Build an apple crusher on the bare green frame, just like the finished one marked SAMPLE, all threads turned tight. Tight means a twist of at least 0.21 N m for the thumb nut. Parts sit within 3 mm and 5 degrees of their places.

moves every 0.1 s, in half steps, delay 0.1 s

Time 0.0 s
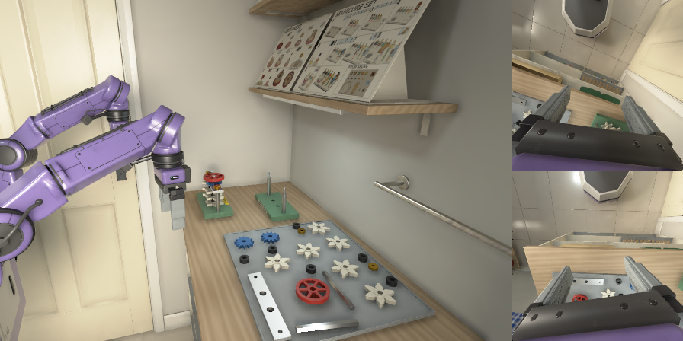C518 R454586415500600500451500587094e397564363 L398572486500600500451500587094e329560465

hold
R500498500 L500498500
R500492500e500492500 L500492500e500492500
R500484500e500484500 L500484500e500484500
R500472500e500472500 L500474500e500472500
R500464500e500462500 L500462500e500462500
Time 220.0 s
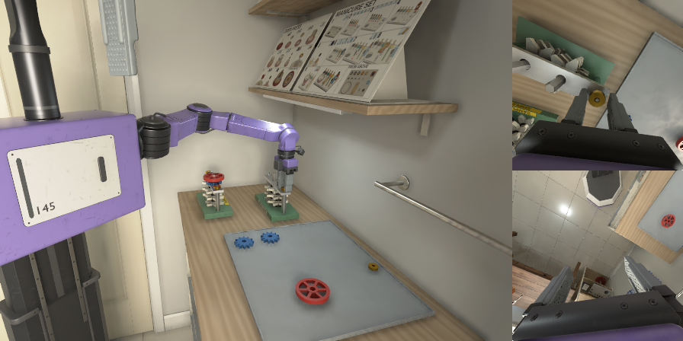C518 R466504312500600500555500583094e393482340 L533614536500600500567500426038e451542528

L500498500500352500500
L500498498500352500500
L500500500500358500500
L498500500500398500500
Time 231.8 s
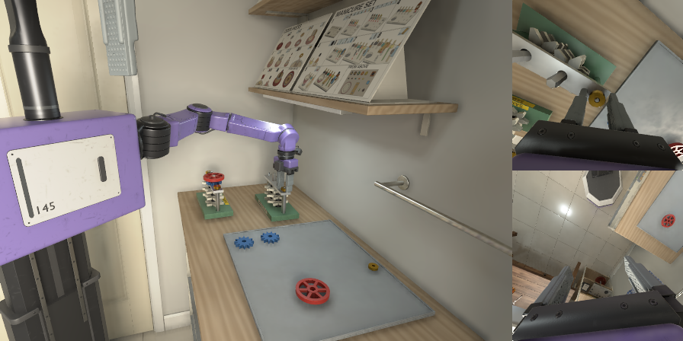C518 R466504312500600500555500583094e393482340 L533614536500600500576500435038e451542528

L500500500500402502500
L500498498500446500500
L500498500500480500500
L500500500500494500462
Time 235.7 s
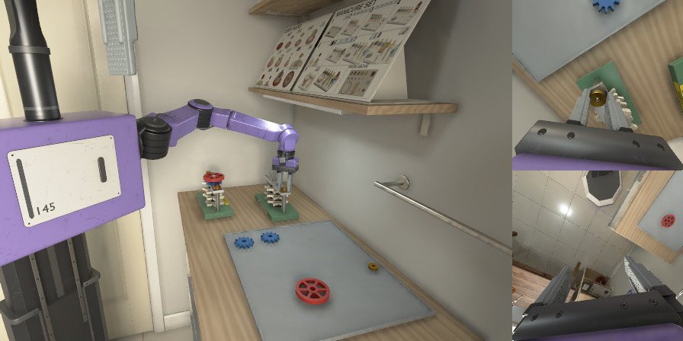C518 R465504312500600500555500583094e394482340 L533614536500600500409500542029e453538527

L500500498500568500500e502492498
L500500498500560500500
L502500500500542500500
L502500500500530500500
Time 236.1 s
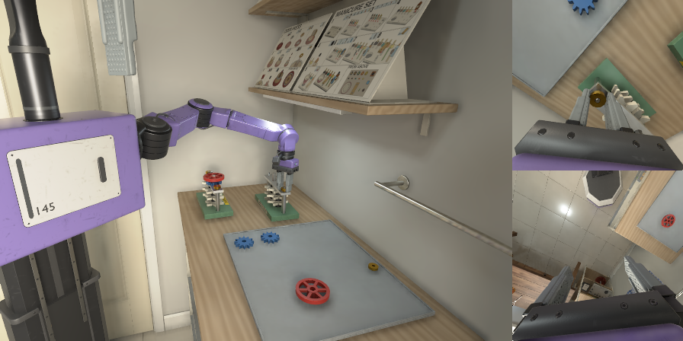C518 R465504312500600500555500583094e394482340 L533614536500600500428500569029e453537527

hold
L502500498500508500500
hold
hold
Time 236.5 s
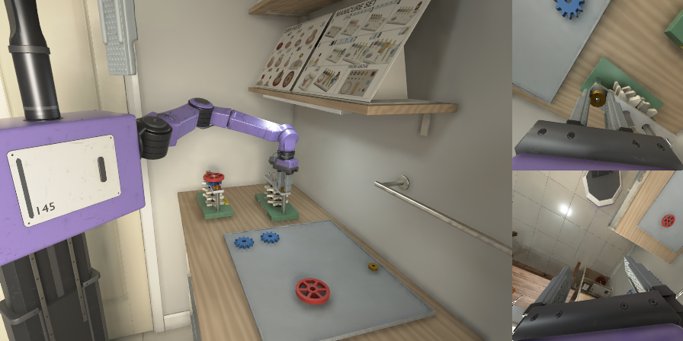C518 R465504312500600500555500583094e394482340 L533614536500600500435500576028e453537527

hold
L502500498500500500510
hold
hold
hold
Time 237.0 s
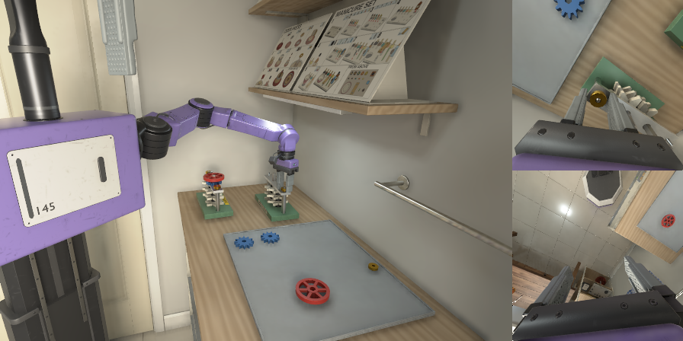C518 R466504312500600500555500583094e393482340 L534615535500600500435500576038e453537527

L498498502500480500500
L498498502500446500500
L498500502500412500500
L500500500500390500500
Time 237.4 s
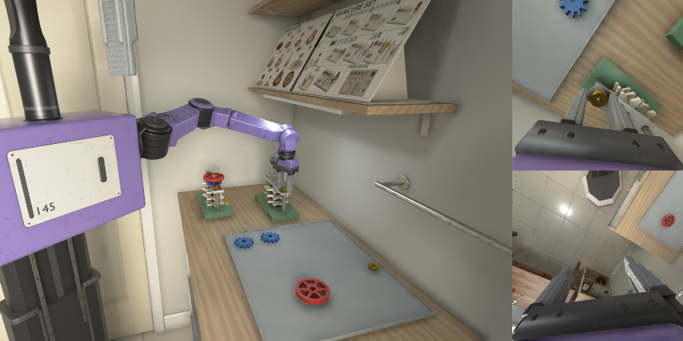C518 R465504312500600500555500583094e394482340 L533614536500600500424500565038e453538527

L500500498500384500500e500502500
L500500498500382500500
L498500500500402500500
L498500500500438500500
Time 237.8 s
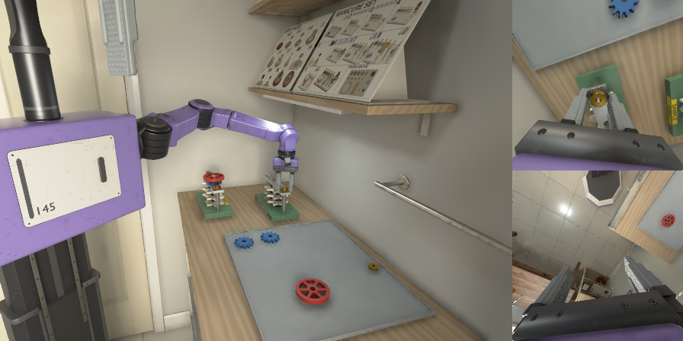C518 R466504312500600500555500583094e394482339 L534615536500600500400500506038e453538527

L500500500500472500500
L500500500
hold
hold
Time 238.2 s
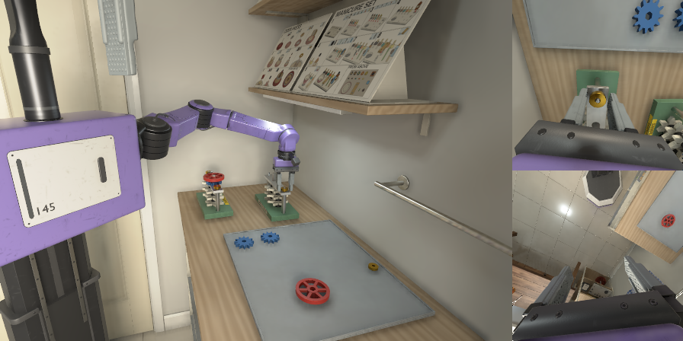C518 R466504312500600500555500583094e394482339 L533615536499600500401499487038e453538527

L500498500500500500462
hold
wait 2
L500498500500512498500
L500498500500532498500
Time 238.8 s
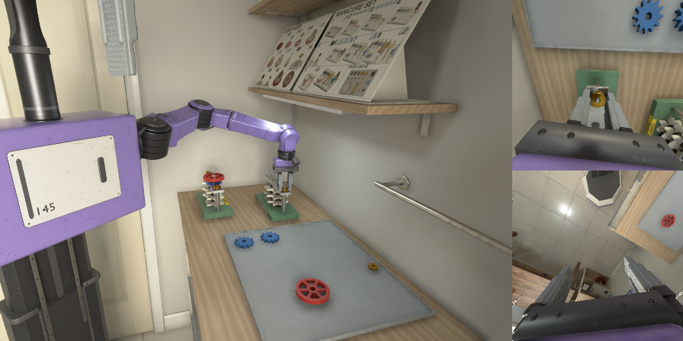C518 R466504312500600500555500583094e394482339 L533615536499600500401499487028e453538527

L500498500500546498500
L500500500500548500500
L500500500500538500500
L500500500500528500500
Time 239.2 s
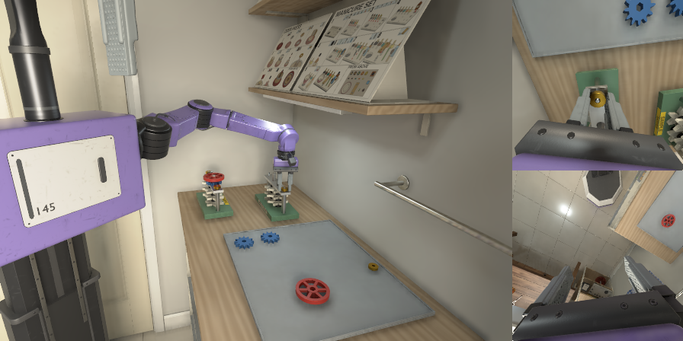C518 R465504312500600500555500583094e394482339 L533614536500600500400500508029e453538528

L500500500500518500500
L500500500500512500500
hold
hold
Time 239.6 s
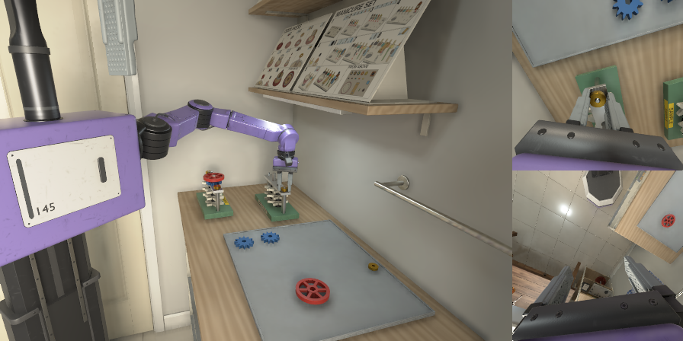C518 R466504312500600500555500583094e394482339 L533614536500600500402500518029e453538528

hold
L502500500500524500500
L502500500500544500500
L502500500500552500500
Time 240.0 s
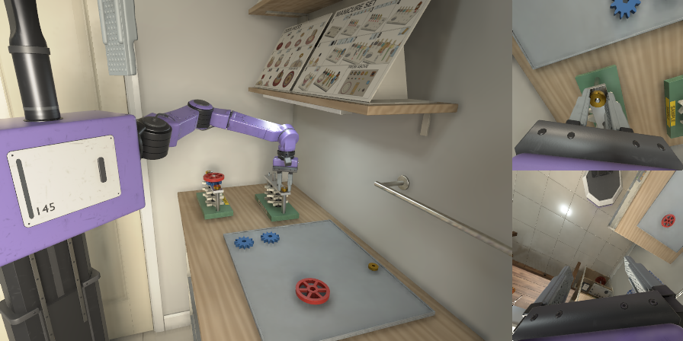C518 R465504312500600500555500583094e394482339 L533614536500600500404500527030e453538527

L500500498500546500500e502492498
L500500498500532500500
L500500498500522500500
L502500500500514500500
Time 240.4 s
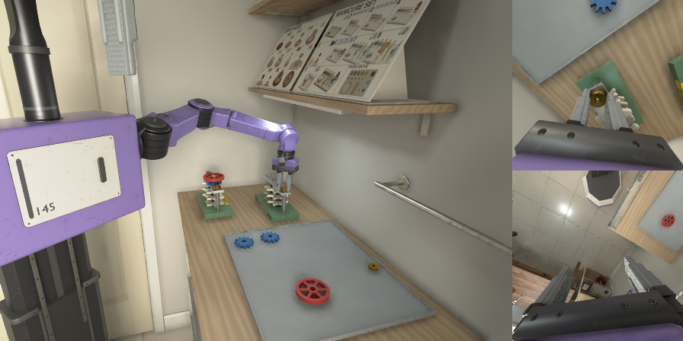C518 R465504312500600500555500583094e394482339 L533615536500600500412500547029e453537527

L502500500
hold
hold
L502500500500502500510
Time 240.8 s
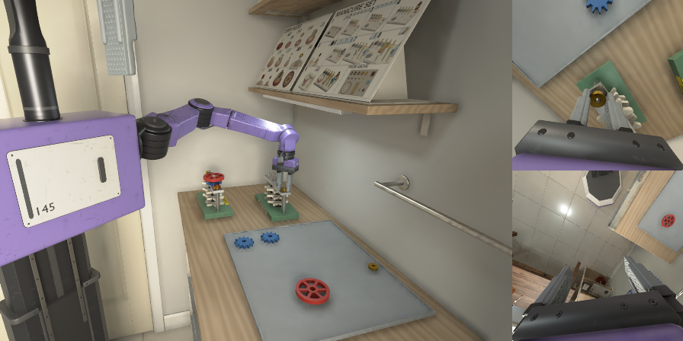C518 R465504312500600500555500583094e394482339 L533615536499600500413500549028e453537527

hold
hold
hold
hold
hold
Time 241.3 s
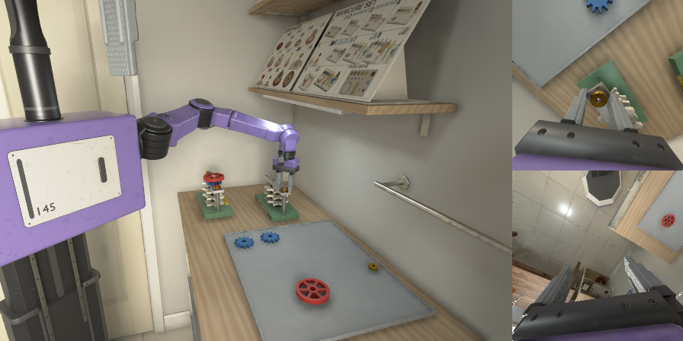C518 R466504312500600500555500583094e394482339 L534615536499600500413500550039e453537527

L498470500
L498444498
L497424488500498498500
L493430473498496496500
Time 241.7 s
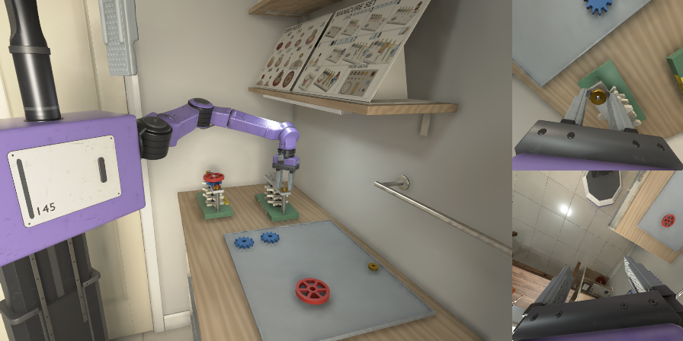C518 R466504312500600500555500583094e394482339 L534610536500600500413500550039e452536527

L488456444495486491500
L483486418490478485500
L483508403484468478500e440508513
L483516401481464476500e436514513
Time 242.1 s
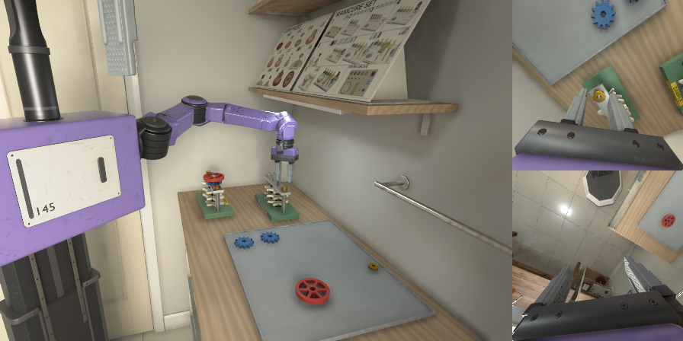C518 R465504312500600500555500583094e394482339 L532603527505600497410506543039e444535529

L487516406479460475500e445516510
L491516406477460475500e449524508
L497518405477460475500
L505522404475462475500
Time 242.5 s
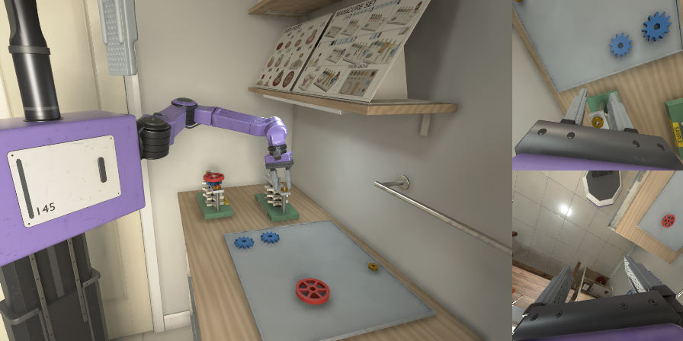C518 R465504312500600500555500583094e394482339 L530606511521597489405523521039e436539531

L517526403474462477500
L529528407472462479500
L541532408472460481500
L551534409470460482500
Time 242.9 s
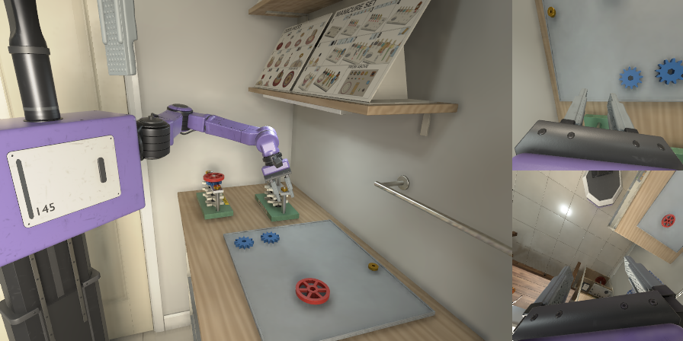C518 R465504312500600500555500583094e394482339 L533610496536591482407536496039e435545531

L560536412469460486500
L568538415469460488500
L576538420469460492500
L581542425468460494503
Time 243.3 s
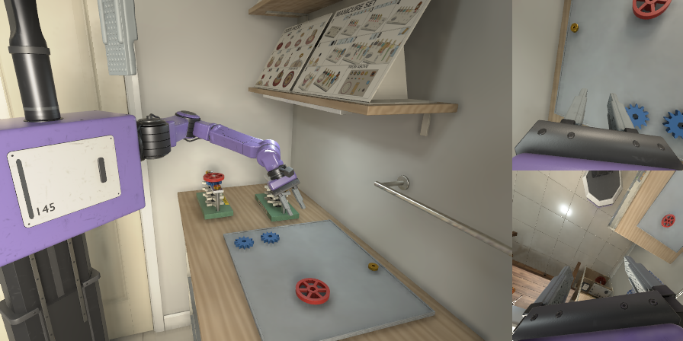C518 R465504312500600500555500583094e394482339 L542616481548585477414540468039e445550530

L587542428468460500500
L589544430470460503500
L590544432471458509500
L588544432473458511500
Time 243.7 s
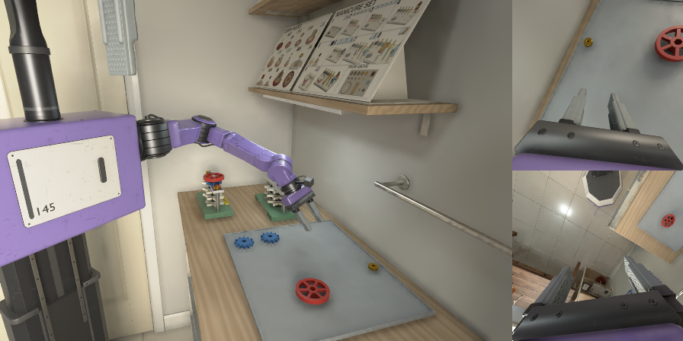C518 R466504312500600500555500583094e394482339 L556623469553580474424532444042e461552524

L590542434474458515500
L590540436476458517500
L594536438478458520500
L597532443480458520500
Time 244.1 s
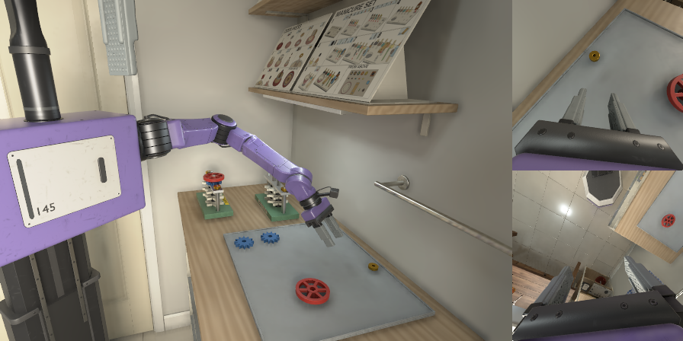C518 R466504312500600500555500583094e394482340 L571630458552581474438515423042e481549512

L605526446484462518500
L609520448488468517500
L598512453493480511500
L577508463
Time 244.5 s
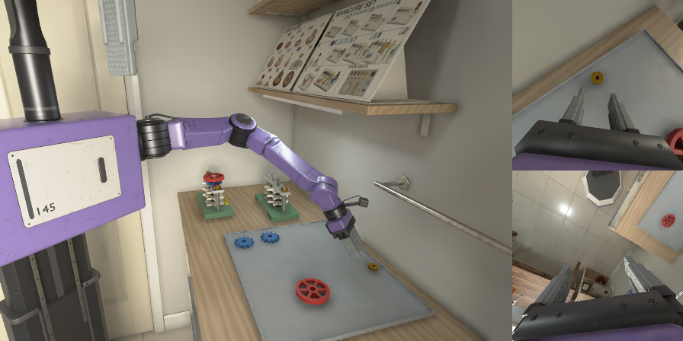C518 R466504312500600500555500583094e394482340 L587634450548584476454502411042e496549492

L547504477
hold
hold
hold
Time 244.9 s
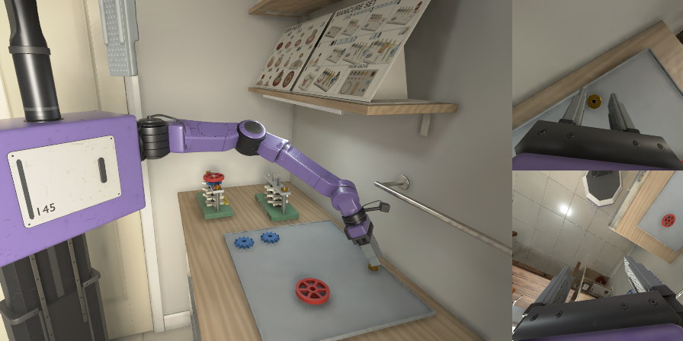C518 R466504312500600500555500583094e394482340 L595635446547585477456500410042e499551485

hold
hold
L500514502500498500500
L500526504
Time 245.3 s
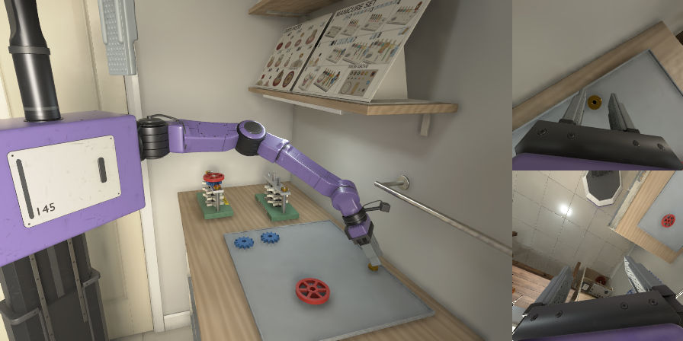C518 R466504312500600500555500583094e394482339 L595635446548585477456500410042e499551485

L499536506
L500536504
L500528500
L500516500
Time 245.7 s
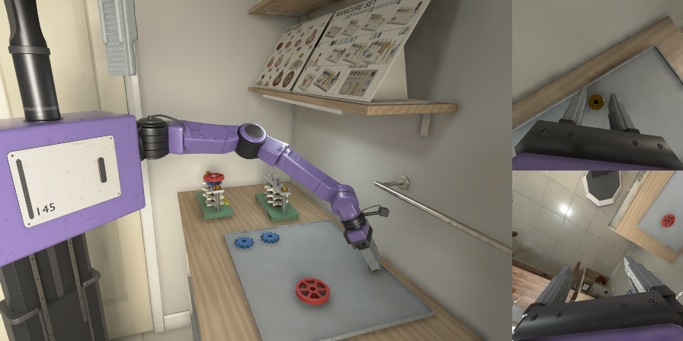C518 R466504312500600500555500583094e394482339 L595640446548585477457500410042e499555483

hold
hold
L500500500
L500500500500500500460
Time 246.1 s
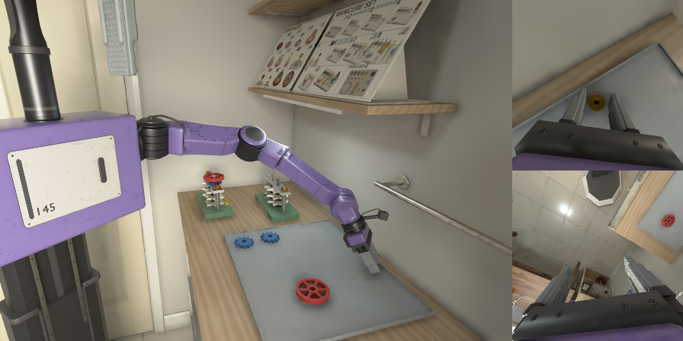C518 R465504312500600500555500583094e394482339 L595642446548585477457500410042e499555483

hold
hold
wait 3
L496478500
L486458496
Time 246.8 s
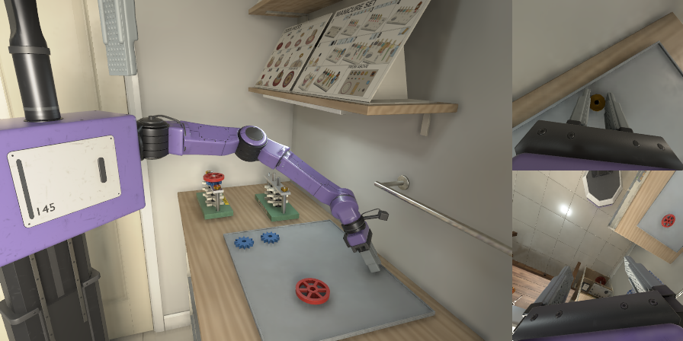C518 R466504312500600500555500583094e394482339 L595641446548585477457500410028e499555483

L457452489
L427462488e470458571
L408472509
L411472540
